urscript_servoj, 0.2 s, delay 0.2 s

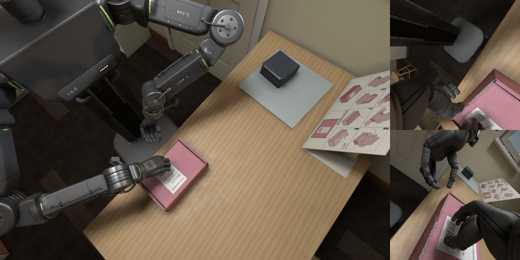R joints 58 41 -88 111 70 -45 -18, 401 -29 885, 2 0 -100, 9 100 0, 33, tips 13 18 105, 18 63 105, 3 63 105, -10 63 102, -23 65 92. L joints 79 39 -121 137 37 -50 -70, 324 38 908, 69 -38 -61, 71 23 66, 16, tips 13 -25 104, 18 -54 105, 4 -54 106, -11 -54 102, -23 -56 92. Torso joints 794. Base. Camera 651 18 1669, -31 18 -93, 67 74 -8
servoj([1.0124, 0.7154, -1.5343, 1.9334, 1.2193, -0.7818, -0.3142]) # right
rq_move(152) # right
set_thumb([0.013, 0.018, 0.105]) # right
set_index([0.018, 0.063, 0.105]) # right
set_middle([0.003, 0.063, 0.105]) # right
set_ring([-0.010, 0.063, 0.102]) # right
set_little([-0.023, 0.065, 0.092]) # right
servoj([1.3854, 0.6832, -2.1067, 2.3862, 0.6524, -0.8666, -1.2237]) # left
rq_move(204) # left
set_thumb([0.013, -0.025, 0.104]) # left
set_index([0.018, -0.054, 0.105]) # left
set_middle([0.004, -0.054, 0.106]) # left
set_ring([-0.011, -0.054, 0.102]) # left
set_little([-0.023, -0.056, 0.092]) # left
set_torso([0.794])
set_base([0.000, 0.000, 0.0000])

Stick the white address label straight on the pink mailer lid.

servoj([1.0448, 0.9533, -1.4918, 2.0661, 1.3921, -0.8002, -0.4725]) # right
rq_move(147) # right
set_thumb([0.012, 0.017, 0.105]) # right
set_index([0.018, 0.062, 0.105]) # right
set_middle([0.003, 0.063, 0.106]) # right
servoj([1.3855, 0.6850, -2.1075, 2.3870, 0.6519, -0.8661, -1.2247]) # left
rq_move(202) # left
set_thumb([0.012, -0.026, 0.104]) # left
set_little([-0.023, -0.055, 0.092]) # left
set_base([0.000, 0.000, 0.0002])
